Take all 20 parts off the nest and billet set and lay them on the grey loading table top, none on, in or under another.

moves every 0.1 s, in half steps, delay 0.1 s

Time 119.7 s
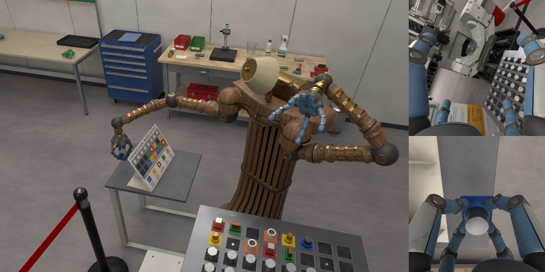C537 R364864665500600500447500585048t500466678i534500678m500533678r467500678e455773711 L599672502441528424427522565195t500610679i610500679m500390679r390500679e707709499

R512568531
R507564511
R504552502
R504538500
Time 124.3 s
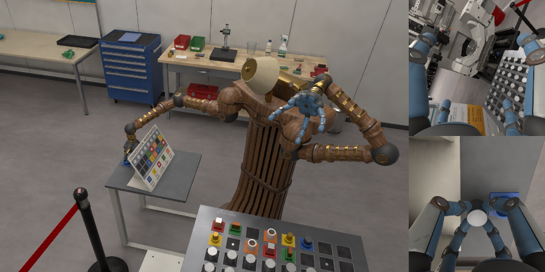C537 R383879668500600500447500585036t500473678i528500678m500528677r473500677e466780725 L599672502441528424427522565195t500610679i610500679m500390679r390500679e707709499

R504502500
hold
hold
hold
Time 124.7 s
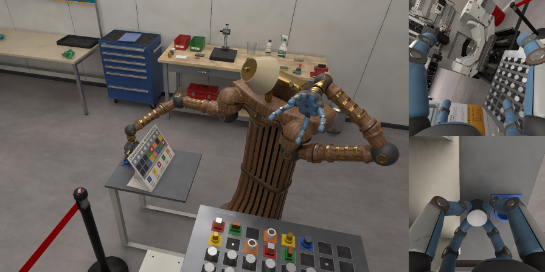C537 R383881668500600500447500585036t500473678i528500678m500528677r473500677e466782724 L599672502441528424427522565195t500610679i610500679m500390679r390500679e707709499

hold
hold
R502494500
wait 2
R502500500t500509495i486499493m501487494r512500494
Rt500501500i499500500m500499500r501500500
Rt500499500i501500500m500501500r499500500
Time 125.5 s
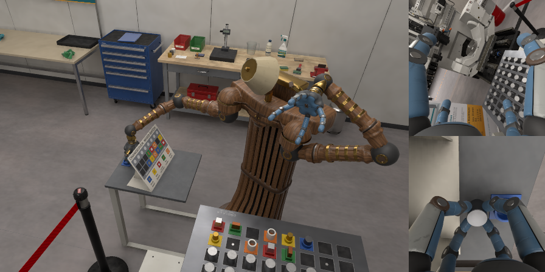C537 R383881668500600500447500585036t500472678i528500678m500528677r473500677e466782724 L599672502441528424427522565195t500610679i610500679m500390679r390500679e707709499

R502496500t500499500i501500500m500501500r499500500
R502496500t500498499i501500499m500501499r498500499
R502492500t500498499i502500499m500502499r498500499
R504476500t500490500i510500500m500510500r490500500
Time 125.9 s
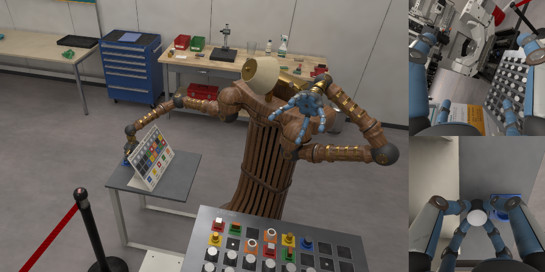C537 R383881668500600500447500585041t500470678i531500678m500530678r470500677e466782724 L599672502441528424427522565195t500610679i610500679m500390679r390500679e707709499

R502456498t500485501i515500501m500516501r485500501
R489432495t500482501i518500501m500519501r481500501
R474418487t500482501i519500501m500519501r481500501
R446426466500494500500t500483501i519500501m500519501r481500501
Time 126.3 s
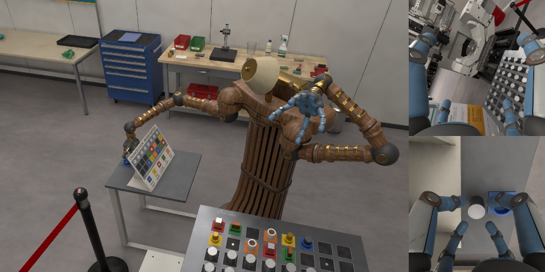C537 R382872667500600500447500585070t500455678i544500678m500545678r456500678e465777725 L599672502441528424427522565195t500610679i610500679m500390679r390500679e707709499

R424442441500488500500t500488500i513500500m500513501
R427452416500486500500
R441456398500486500500e440490405
R456456390500486502500
